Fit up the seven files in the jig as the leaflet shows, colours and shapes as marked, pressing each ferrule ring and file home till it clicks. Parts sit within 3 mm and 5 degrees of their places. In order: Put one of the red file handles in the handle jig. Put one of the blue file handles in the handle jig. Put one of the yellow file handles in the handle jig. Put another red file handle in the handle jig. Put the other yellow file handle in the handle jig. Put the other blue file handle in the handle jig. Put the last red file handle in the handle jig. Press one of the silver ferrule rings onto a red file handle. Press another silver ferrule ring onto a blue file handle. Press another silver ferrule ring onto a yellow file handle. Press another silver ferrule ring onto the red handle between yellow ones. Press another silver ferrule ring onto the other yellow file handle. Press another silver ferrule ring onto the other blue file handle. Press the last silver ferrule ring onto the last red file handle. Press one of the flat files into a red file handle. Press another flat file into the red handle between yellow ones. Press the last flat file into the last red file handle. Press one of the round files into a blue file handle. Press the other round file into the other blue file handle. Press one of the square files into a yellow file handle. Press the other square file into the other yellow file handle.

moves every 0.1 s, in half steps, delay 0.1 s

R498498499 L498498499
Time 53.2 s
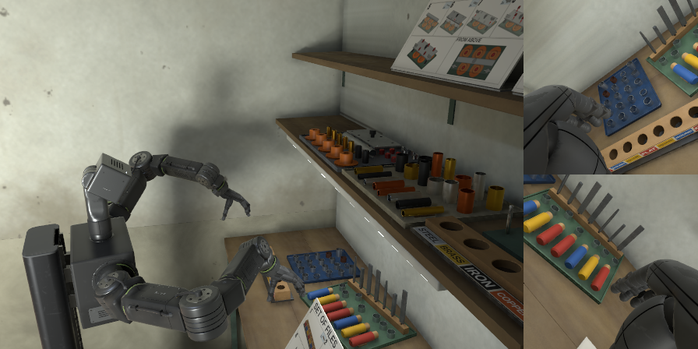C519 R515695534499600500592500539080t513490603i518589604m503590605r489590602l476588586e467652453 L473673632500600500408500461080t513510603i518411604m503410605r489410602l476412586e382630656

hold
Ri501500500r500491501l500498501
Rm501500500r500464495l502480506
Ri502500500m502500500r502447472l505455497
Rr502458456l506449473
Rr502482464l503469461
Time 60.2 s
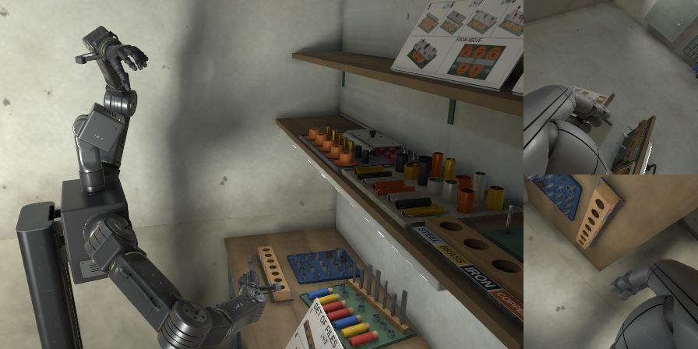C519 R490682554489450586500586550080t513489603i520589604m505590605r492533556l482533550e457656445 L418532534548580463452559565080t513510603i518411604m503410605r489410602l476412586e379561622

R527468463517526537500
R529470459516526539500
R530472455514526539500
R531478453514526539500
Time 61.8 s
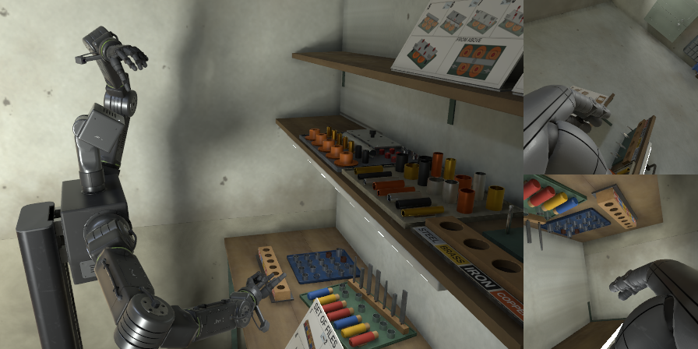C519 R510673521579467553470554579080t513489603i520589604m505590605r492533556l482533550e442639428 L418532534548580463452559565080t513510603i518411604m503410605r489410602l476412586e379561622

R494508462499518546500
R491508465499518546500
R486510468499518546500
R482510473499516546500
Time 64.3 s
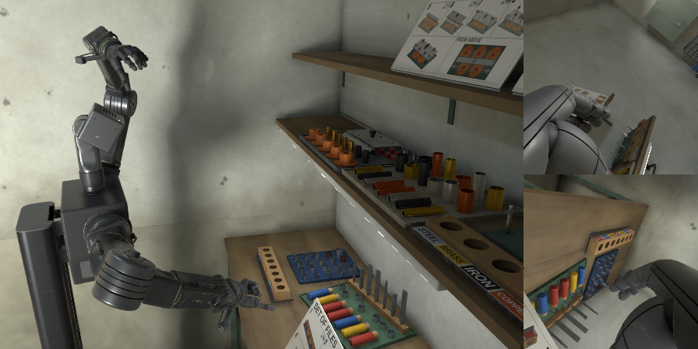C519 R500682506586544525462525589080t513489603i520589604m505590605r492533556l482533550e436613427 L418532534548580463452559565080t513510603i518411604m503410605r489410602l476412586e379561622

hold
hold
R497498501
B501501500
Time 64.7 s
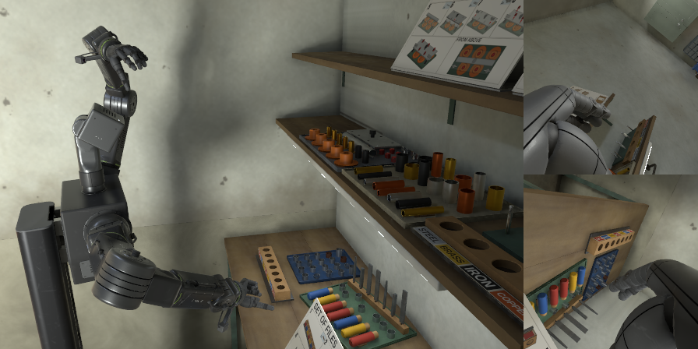C519 R500682506586544525462525589080t513489603i520589604m505590605r492533556l482533550e436613427 L418532535548580463452559565080t513510603i518411604m503410605r489410602l476412586e379561622

B506506499
B513513498
B521521497
B529527496
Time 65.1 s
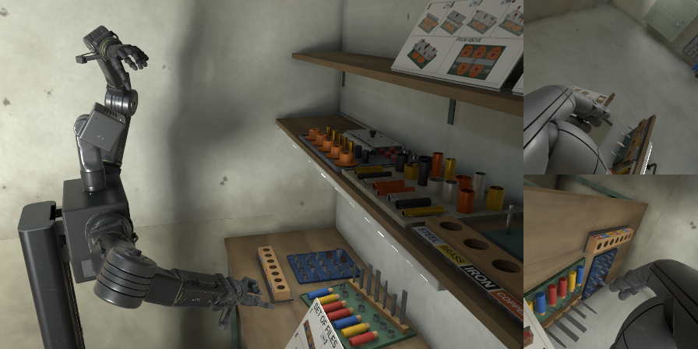C519 R501682509586544525462525589080t513489603i520589604m505590605r492533556l482533550e437612430 L418532537548580463453559566080t513510603i518411604m503410605r489410602l476412586e380561625

B535534495
B541539494
B545543494
B549546493
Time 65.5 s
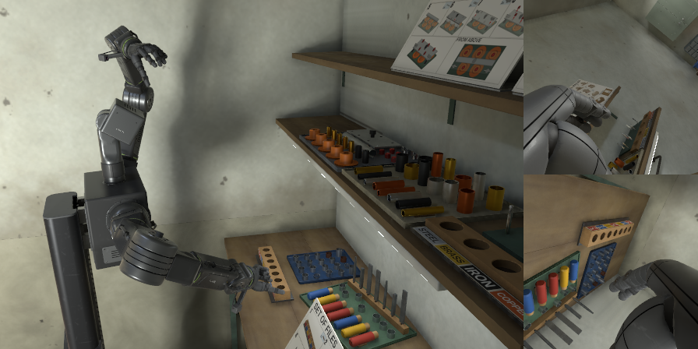C519 R509682527587544523463525590080t513489603i520589604m505590605r492533556l482533550e443612446 L427532557547580462454559566080t513510603i518411604m503410605r489410602l476412586e389561642

B551549493
B552551493
B552550493
B551549493
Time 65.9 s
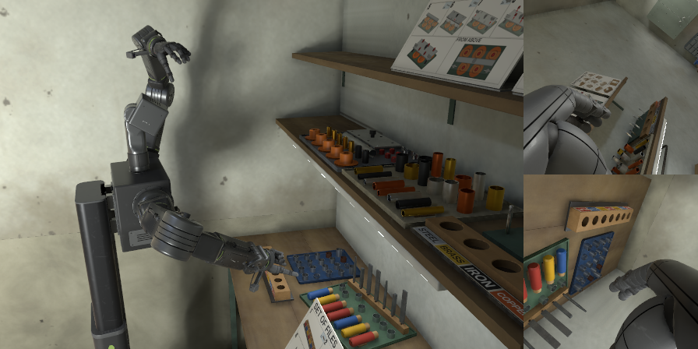C519 R520682551587544521465525590080t513489603i520589604m505590605r492533556l482533550e452613470 L439532582546580461455559567080t513510603i518411604m503410605r489410602l476412586e403561668

B549547493
B545544493
B541539494
B535533495
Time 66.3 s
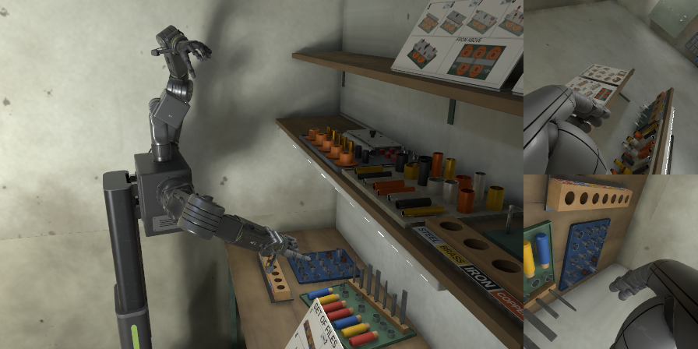C519 R531682573588544519467525591080t513489603i520589604m505590605r492533556l482533550e462613494 L451532606546580460456559568080t513510603i518411604m503410605r489410602l476412586e416561692

B529527496
B521521497
B514514498
B507506499
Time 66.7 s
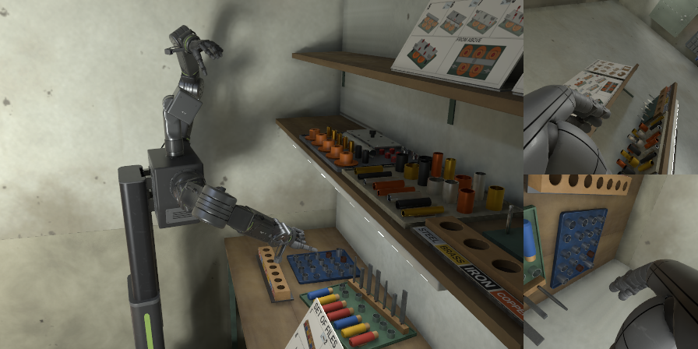C519 R538682586588544518468525591080t513489603i520589604m505590605r492533556l482533550e468612509 L458532620545580460457559568080t513510603i518411604m503410605r489410602l476412586e425561707

B507501499
B514500497
B527500495
B539499492
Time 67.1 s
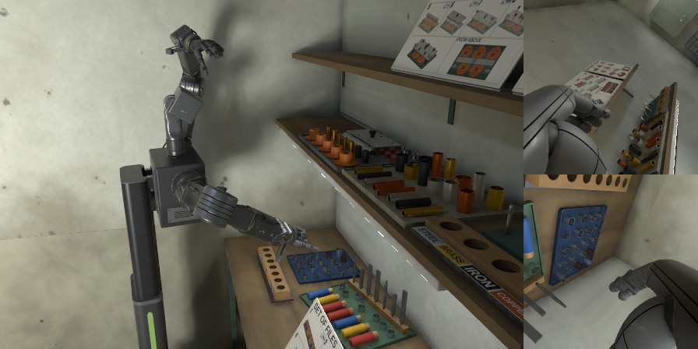C519 R540681586588543518469525592080t513489603i520589604m505590605r492533556l482533550e471612511 L459532619545579460458559569080t513510603i518411604m503410605r489410602l476412586e428561710

B548499491
B554500489
B557500489
B558499489
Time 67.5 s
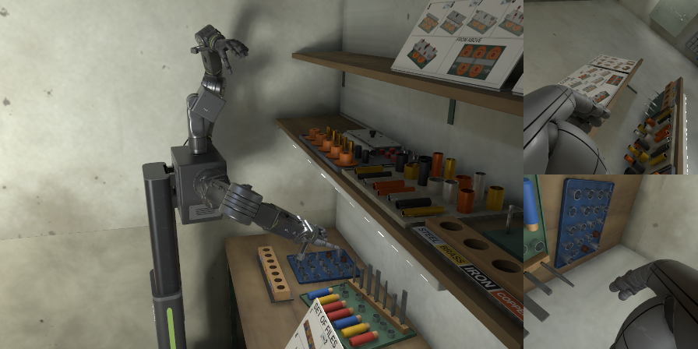C519 R560682589588544516471525592080t513489603i520589604m505590605r492533556l482533550e486613515 L481532626544580458459559570080t513510603i518411604m503410605r489410602l476412586e448561715

B555499489
B550499490
B542499492
B533500494
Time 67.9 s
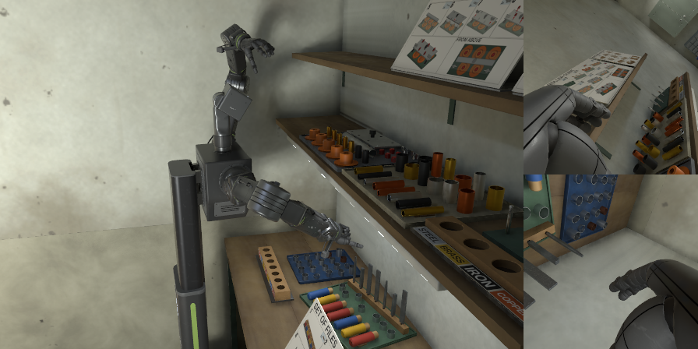C519 R577682591589544513474525593080t513489603i520589604m505590605r492533556l482533550e503613520 L500532629543580457461559571080t513510603i518411604m503410605r489410602l476412586e472561721

B521500496
B509500498
hold
hold
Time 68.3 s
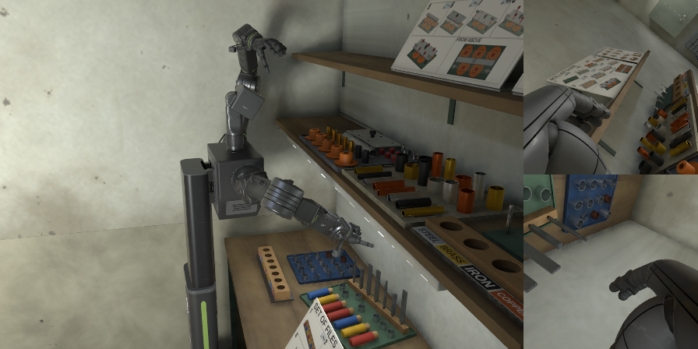C519 R586682592589544512475525593080t513489603i520589604m505590605r492533556l482533550e511612522 L509532632542580457462559571080t513510603i518411604m503410605r489410602l476412586e482561723

hold
hold
hold
L503500505
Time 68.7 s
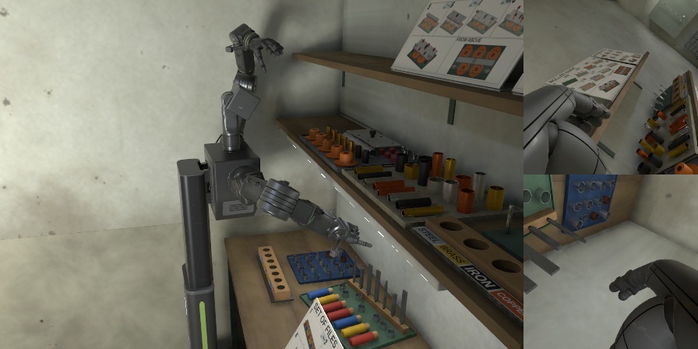C519 R585682592589544512475525593080t513489603i520589604m505590605r492533556l482533550e511613522 L507532631542580457462559571080t513510603i518411604m503410605r489410602l476412586e482561723

hold
hold
hold
hold
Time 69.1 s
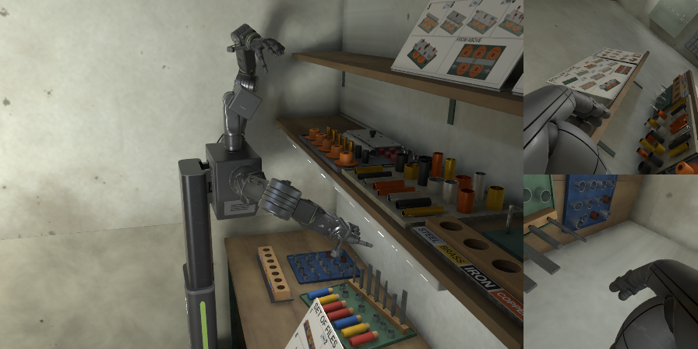C519 R585682592589544512475525593080t513489603i520589604m505590605r492533556l482533550e511613522 L508532631542580457462559571080t513510603i518411604m503410605r489410602l476412586e482561723

hold
hold
E497509
E489532
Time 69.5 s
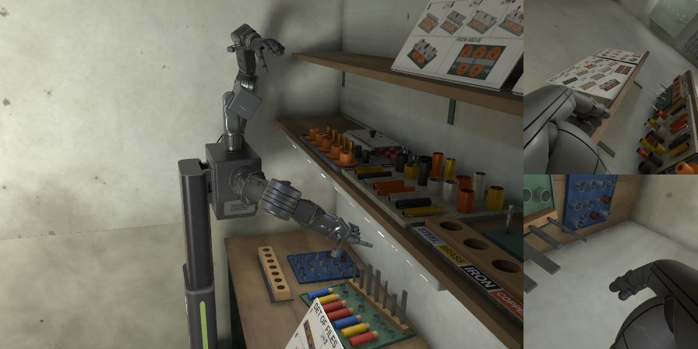C519 R586682592589544512475525593080t513489603i520589604m505590605r492533556l482533550e511613522 L508532631542580457462559571080t513510603i518411604m503410605r489410602l476412586e482561723

E479565
E469594
E465606
E468597
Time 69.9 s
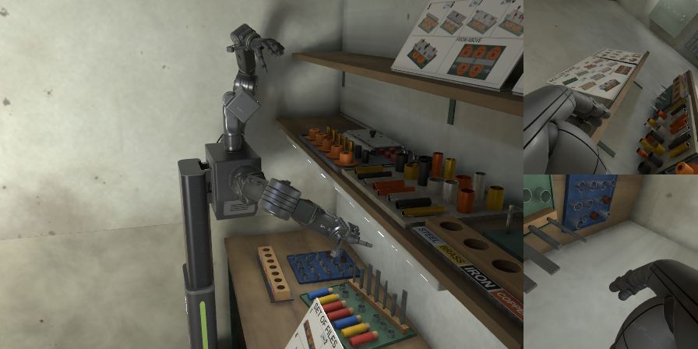C519 R585682592589544512475525593080t513489603i520589604m505590605r492533556l482533550e511613522 L508532631542580457462559571080t513510603i518411604m503410605r489410602l476412586e482561723

E478568
hold
hold
hold
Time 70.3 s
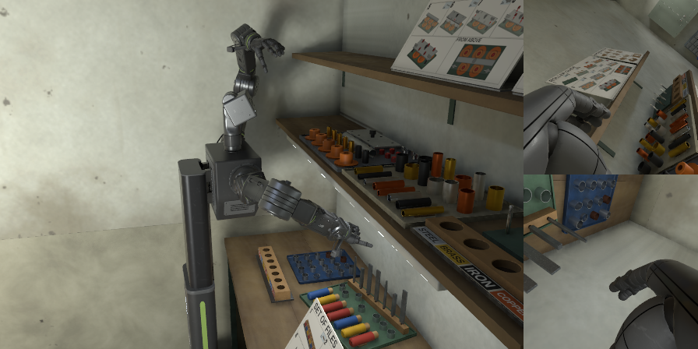C519 R585682592589544512475525593080t513489603i520589604m505590605r492533556l482533550e511613522 L508532631542580457462559571080t513510603i518411604m503410605r489410602l476412586e482561723

hold
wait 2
R494498500502502510500t500502501i500496501m500498500
R490502496502504520500t500507501i500490501m500493500
R480508484504506532500t500511501i500486501m500488500
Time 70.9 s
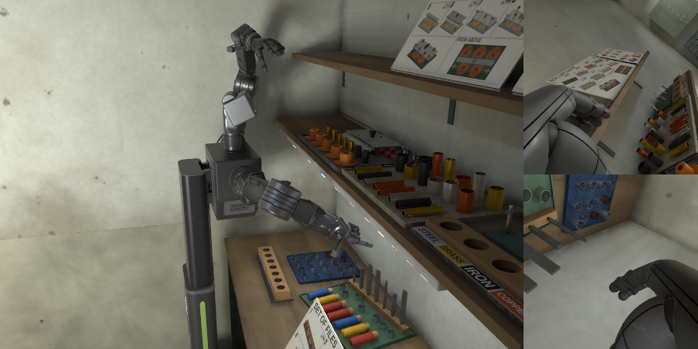C519 R586682592589544512475525593080t513489603i520589604m505590605r492533556l482533550e511613522 L508532631542580457462559571080t513510603i518411604m503410605r489410602l476412586e482561723

R468518470504508538500t500513501i500488500m500488500
R454526456504510544500t500512500i500490500m500488500
R444534446504510546500t500510500i500496500m500495500
R442542444506510548500t500504500i500497500m500495500
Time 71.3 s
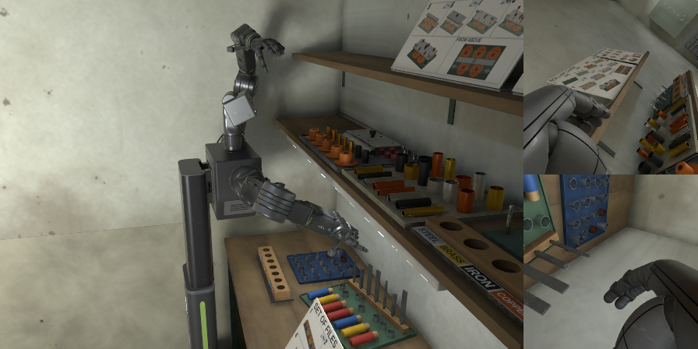C519 R582685589580559510474518595060t513502605i520573606m505577605r492533556l482533550e507614520 L508532631542580457462559571080t513510603i518411604m503410605r489410602l476412586e482561723

R444548450506510548500t500505500i500498500
R454558464506510548500t501518498i499490499m500491499r500500498l500500499
R468568480506510548500t500502500i500499500m500498500r500500499l500501500
R488580504506510546500t500496500l500500501
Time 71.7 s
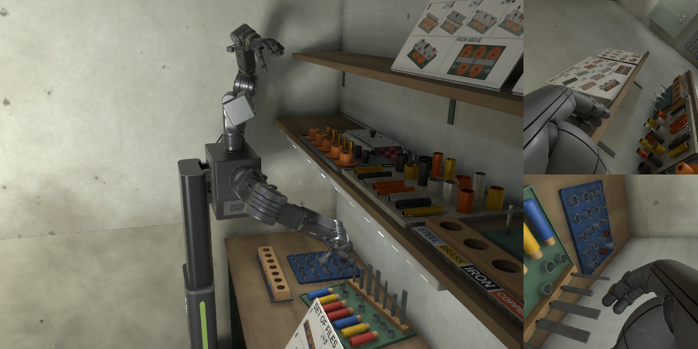C519 R571694579559580509477507597040t513514605i520566605m505568605r492533555l482533550e502615519 L508532631542580457462559571080t513510603i518411604m503410605r489410602l476412586e482561723

R506586524506508544500l500500501
R518590538506508544500
R520586542506508544500i500501500
R516570534504508540500
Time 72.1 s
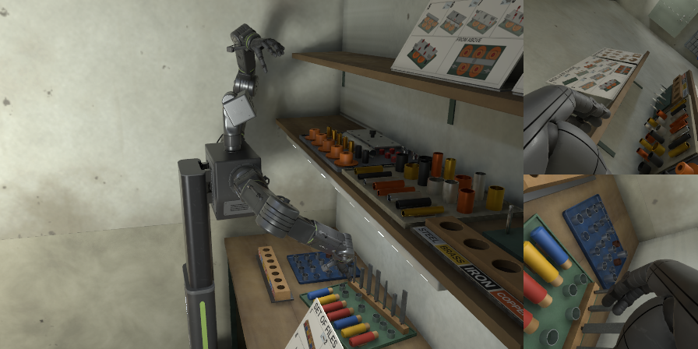C519 R571708581537592510481497598044t513511605i520568606m505568605r492533555l482533550e511626520 L508532631542580457462559571080t513510603i518411604m503410605r489410602l476412586e482561723

R508550522504508534500
R500528512502504522500
hold
hold
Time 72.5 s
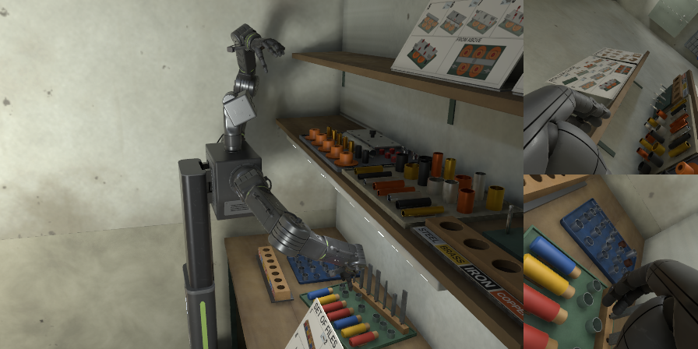C519 R572719585517598511486491599045t513510605i520568606m505569605r492533555l482533550e518640523 L508532631542580457462559571080t513510603i518411604m503410605r489410602l476412586e482561723

hold
hold
R498472500498498502500
R496452500498492504500
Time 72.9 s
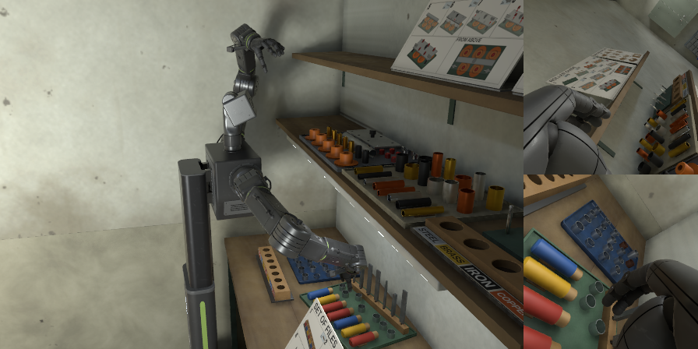C519 R572719586516598511486491599045t513510605i520568606m505569605r492533555l482533550e518641523 L508532631542580457462559571080t513510603i518411604m503410605r489410602l476412586e482561723

R488466498496480506500
R480504498492470506500
R476554508490462512500
R478586526490464518500
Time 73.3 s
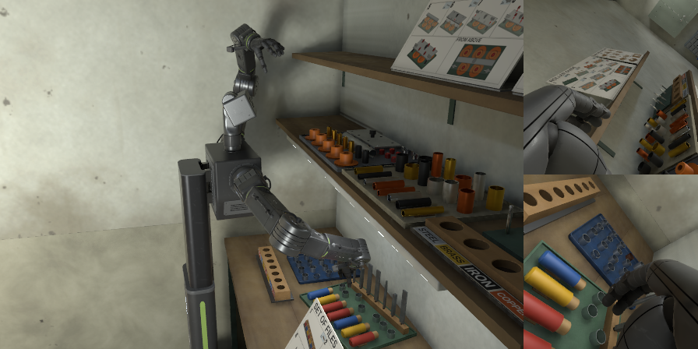C519 R570716585511599510475493597045t513510605i520568606m505569605r492533555l482533550e518640523 L508532631542580457462559571080t513510603i518411604m503410605r489410602l476412586e482561723

R484600552492472526500
R492600570494484530500
R496590570496492528500
R496578558496496522500
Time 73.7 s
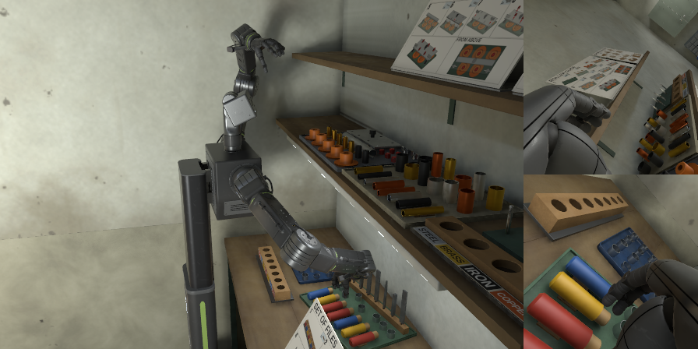C519 R568732593495600507462492592045t513510605i520568606m505569605r492533555l482533550e526655531 L508532631542580457462559571080t513510603i518411604m503410605r489410602l476412586e482561723

R496552536
R496526518498498506500
hold
hold
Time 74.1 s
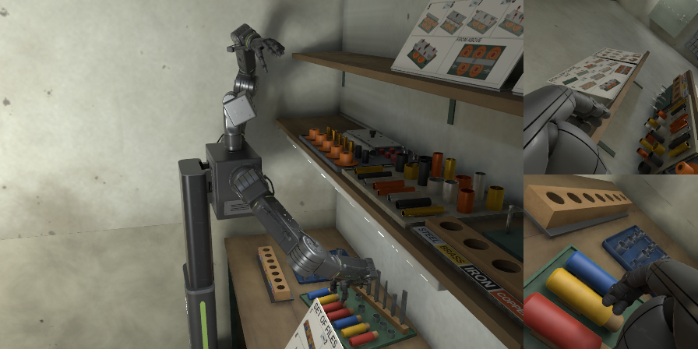C519 R567741599487599506461490591045t513510605i520568606m505569605r492533555l482533550e531665539 L508532631542580457462559571080t513510603i518411604m503410605r489410602l476412586e482561723

hold
hold
R498522500t500505500i500495500m500495500
R496544498500502498500
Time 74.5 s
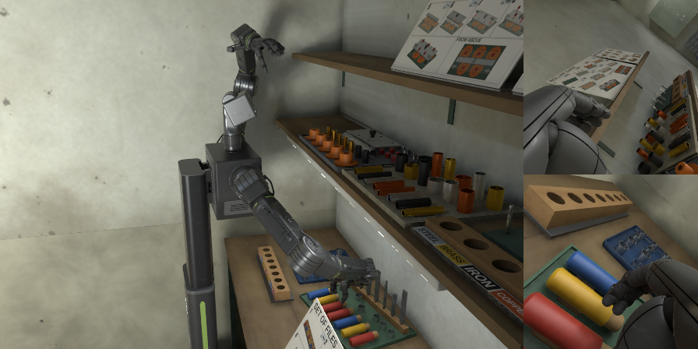C519 R567741599487599506461490591045t513510605i520568606m505569605r492533555l482533550e531666540 L508532631542580457462559571080t513510603i518411604m503410605r489410602l476412586e482561723

R494554500t500505500i500495500m500495500
R496546500t500504500i500494500m500495500
R496528502t500504500i500494500m500495500
Rt500504500i500494500m500495500
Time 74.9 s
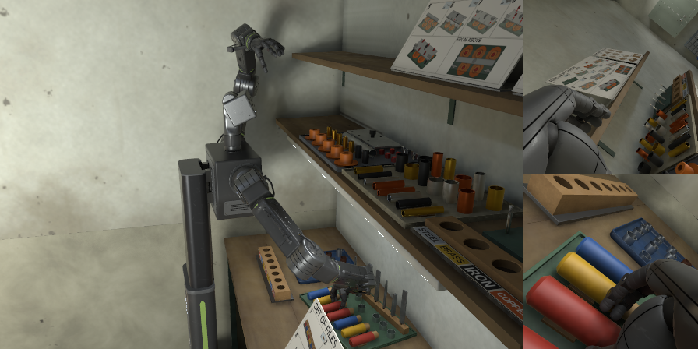C519 R567749598487599506462490592032t513517605i520561606m505561605r492533555l482533550e531669542 L508532631542580457462559571080t513510603i518411604m503410605r489410602l476412586e482561723

Rt499504500i500499500m500495500
Rt499505500m500499500
R498500500t500503499i500496499m500498499
Rt501510498i499492498m500495498r500501499l500500498
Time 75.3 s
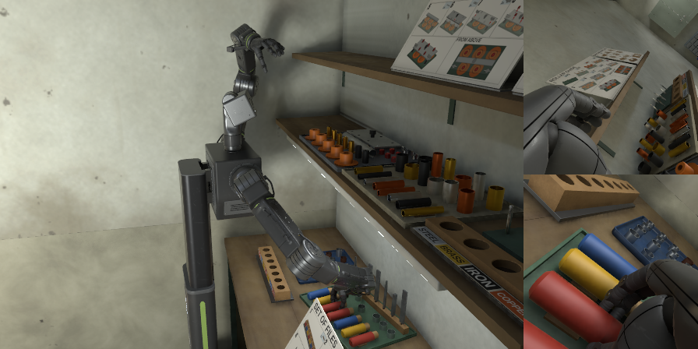C519 R567750598488599506462490592027t513520605i520559606m505559606r492533555l482533550e531670543 L508532631542580457462559571080t513510603i518411604m503410605r489410602l476412586e482561723

Rt502516495i499489497m500491496r500500497
R498494500t502517495i499489497m500491497l501500498
R498470500502500498500t502517495i499489497r500500498l501501498
R496440502502500496500r500500498
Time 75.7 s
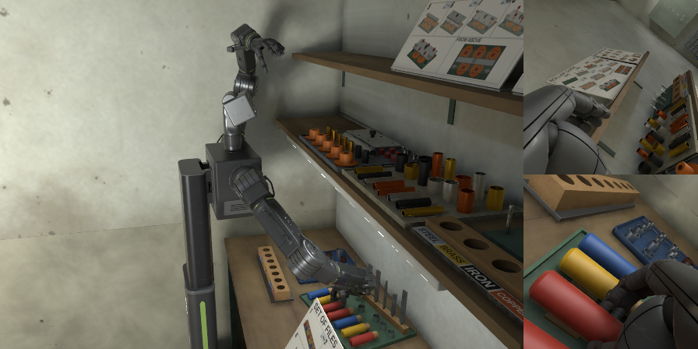C519 R567750598488599506462490592024t513521604i520558605m506557605r492533553l482533548e531670543 L508532631542580457462559571080t513510603i518411604m503410605r489410602l476412586e482561723

R490412514506498490500r500500498l500500498
R480400530510496486500r500500498l500500498
R466412560518492478500
R452432584524490472500r500500498l500500498
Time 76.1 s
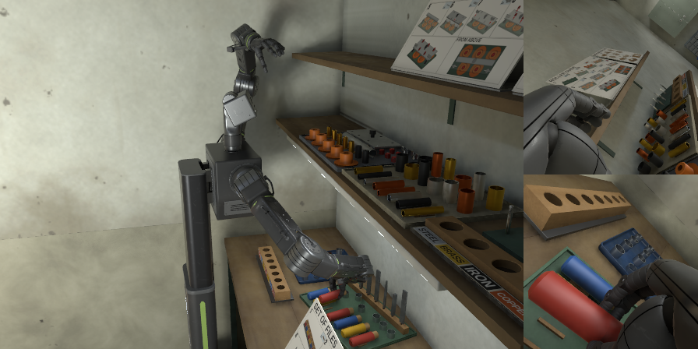C519 R566736601494599509460489591024t513520604i520558605m506557605r492534550l482534546e529664537 L508532631542580457462559571080t513510603i518411604m503410605r489410602l476412586e482561723

R442456602528488468500
R438470610532488466500
R436482614532488464500
R436488614532488464500r500501499l500501499e492532514
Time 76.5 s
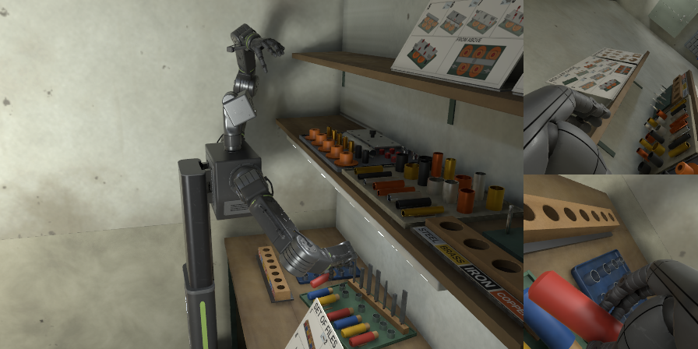C519 R559729615508597522453485587024t513520604i520558605m506557605r492533549l482533544e526662534 L508532631542580457462559571080t513510603i518411604m503410605r489410602l476412586e482561723

R434492616532488464500e496540522
R434494614530488464500
R434494610530490466500
R436494604528492466500r500501499l500501499
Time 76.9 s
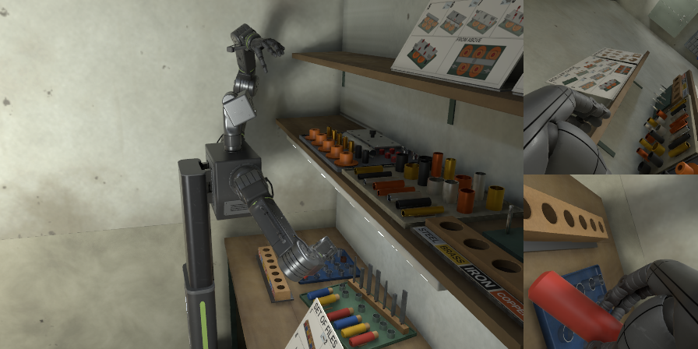C519 R548727637527587541442481579024t513520604i520558605m506557605r492534548l482534543e525668537 L508532631542580457462559571080t513510603i518411604m503410605r489410602l476412586e482561723

R440494592524494468500
R444494584522496470500
R448494576518496472500
R446492574518498474500
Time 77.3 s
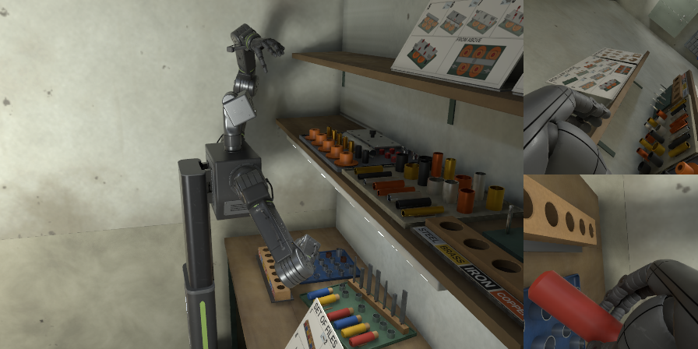C519 R540726651539576552437481575024t513520604i520558605m506557605r492535547l481535542e522677543 L508532631542580457462559571080t513510603i518411604m503410605r489410602l476412586e482561723

R444492572518498474500
R442492572518500472500
R438490576518500468500
R434488578518504466500
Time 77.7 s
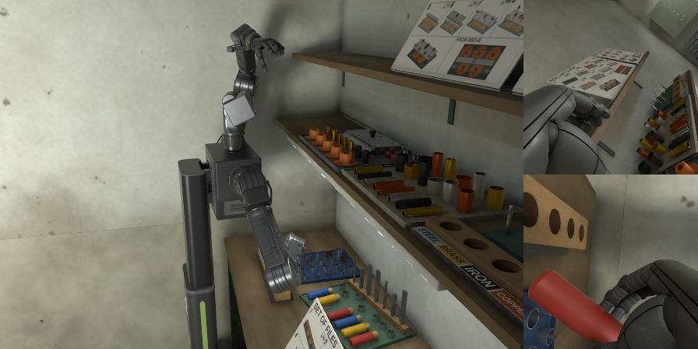C519 R530725665550561561433484572024t513520604i520558605m506557605r492535547l481535542e514688550 L508532631542580457462559571080t513510603i518411604m503410605r489410602l476412586e482561723

R428486580518506464500
R422486580518508464500
R416486582520510462500
R412486584520510460500
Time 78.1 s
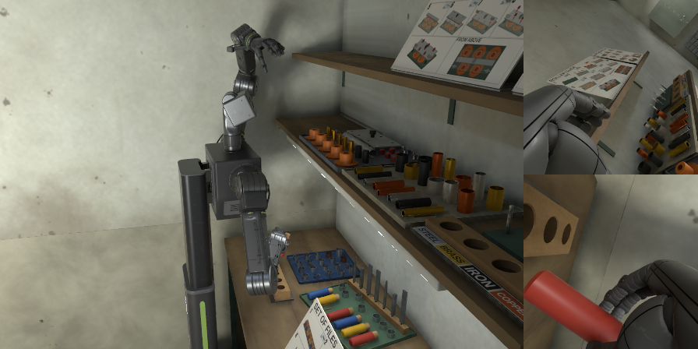C519 R519722678563543564432490573024t513520604i520557605m506557605r492535547l481535542e497699560 L508532631542580457462559571080t513510603i518411604m503410605r489410602l476412586e482561723

R410492584520512458500
R412502580518512460500
R424520568516510466500
R440534554512506474500
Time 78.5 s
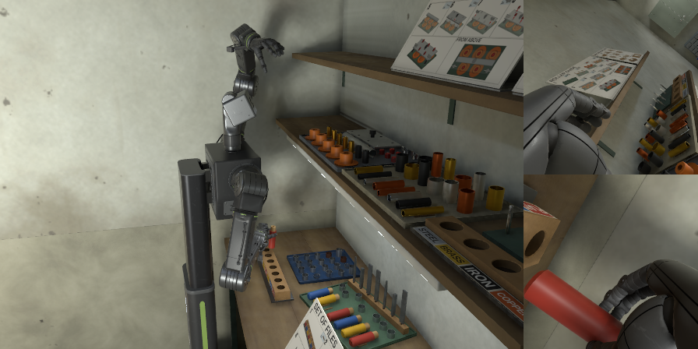C519 R506721692575520563436497577024t513520604i520557605m506557605r492535547l481535542e474703574 L508532632542580457462559571080t513510603i518411604m503410605r489410602l476412586e483561723

R464532532508502484500 L498500498
hold
R496506502
R500500498500500500500
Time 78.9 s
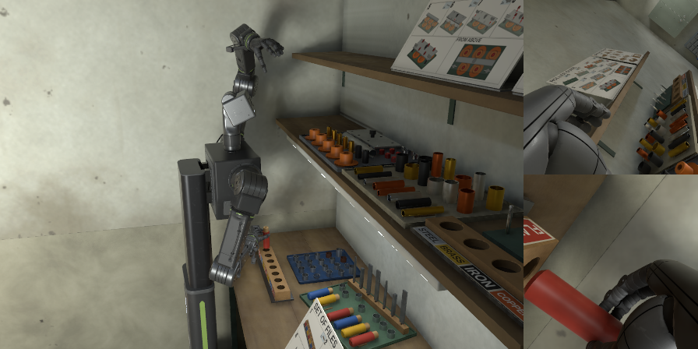C519 R500725698578510562437499578024t513520604i520557605m506557605r492535547l481535542e466702582 L508532632542580457462559571080t513510603i518411604m503410605r489410602l476412586e482561723

hold
hold
R498502498496500502500
R496508496492500504500
R496520496492500504500
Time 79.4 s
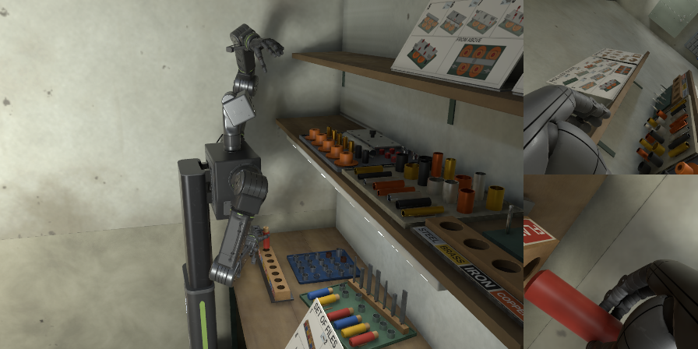C519 R500725698578510562437500578024t513520604i520557605m506557605r492535547l481535542e466702582 L508532632542580457462559571080t513510603i518411604m503410605r489410602l476412586e482561723

R498532496
R498542498
R500546498
R500542500
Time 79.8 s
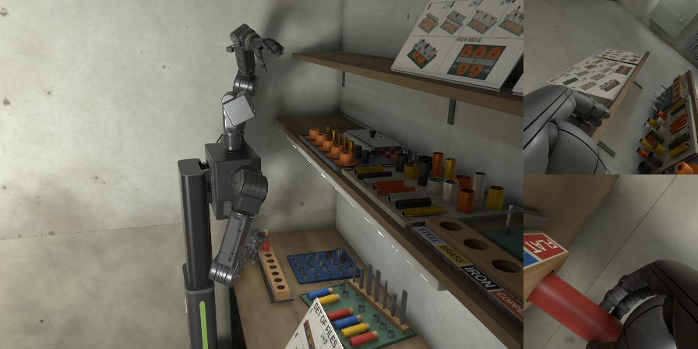C519 R499730697577514562437501578024t513520604i520557605m506557605r492535547l481535542e466702582 L508532632542580457462559571080t513510603i518411604m503410605r489410602l476412586e482561723

R500532498
R498520498
hold
Rt502518495i499490498r499501500
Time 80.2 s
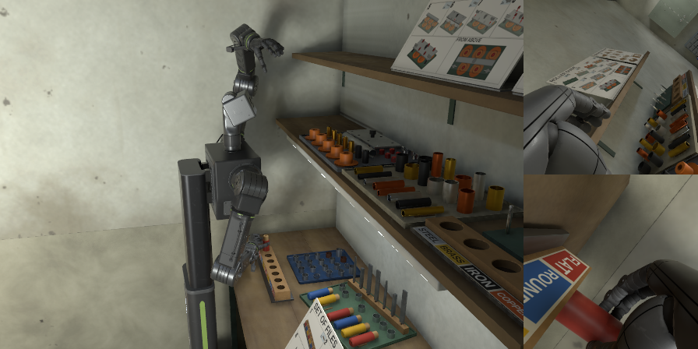C519 R499736697577514562437501578024t513520604i520557605m506557605r492535547l481535542e467703583 L508532632542580457462559571080t513510603i518411604m503410605r489410602l476412586e482561723

hold
hold
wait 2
R502500498
hold
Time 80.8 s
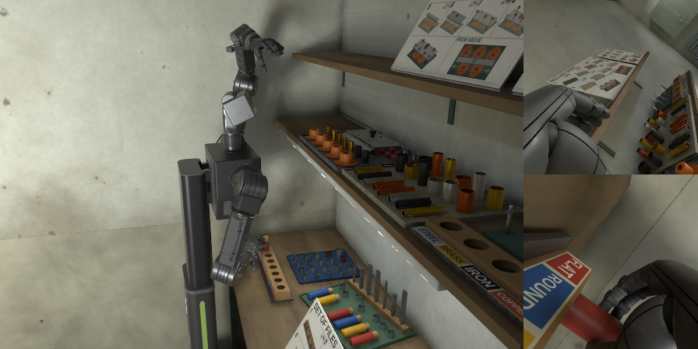C519 R499736697577514562437501578024t514520604i520557606m506557605r491536547l481535542e467703584 L508532632542580457462559571080t513510603i518411604m503410605r489410602l476412586e482561723

hold
hold
R498498498t501514496i499492498m499494498
Rt500505499i500497499m500498499
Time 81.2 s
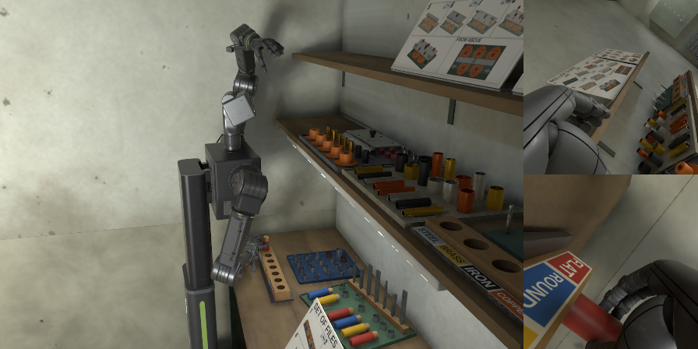C519 R499736697577514562437501578024t514520604i520557606m506557605r491536547l481535542e467703583 L508532632542580457462559571080t513510603i518411604m503410605r489410602l476412586e482561723

R498498496t500499500i500501500m500501500
R496496496t500499500i500501500
R492486492498502506500t500498500i500502500m500502500
R488472490494502510500t500498500i500502500m500502500
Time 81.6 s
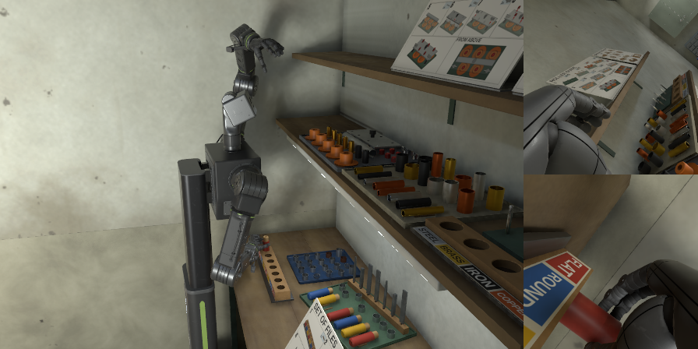C519 R499736697577514562437501578028t514518605i521559606m506558605r491536547l481535542e467703583 L508532632542580457462559571080t513510603i518411604m503410605r489410602l476412586e482561723

R488460488488504518500t500495500i500506500m500506500r500499501l500500501
R490454482486504524500t499492500i499509500m500509500l501498502
R504458464484504532500r500499505l500499503e474484472
R520470442484502538500r500499504l501498505e498488452
